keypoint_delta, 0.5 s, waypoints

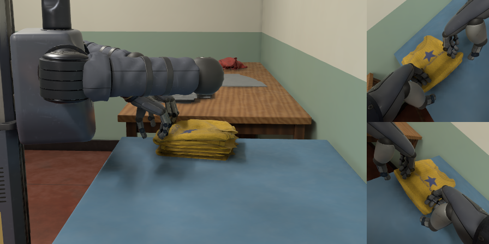R -93 375 1417, -1 100 10, 97 -2 23, 32, tips 15 23 124, 21 70 125, 4 71 125, -12 71 121, -28 73 109. L -76 375 1551, -4 99 -13, -91 2 41, 32, tips 15 -23 124, 21 -70 126, 4 -70 125, -13 -71 121, -28 -73 109. Base. Camera 438, 0 23 97, 100 0 0

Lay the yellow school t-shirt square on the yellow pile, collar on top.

R500490500497500498506499501t500500500i500501500m500500500r500500500l500500500 L500490500497501502505501499t500500500i500500500m500499500r500500500l500500500 B500500500
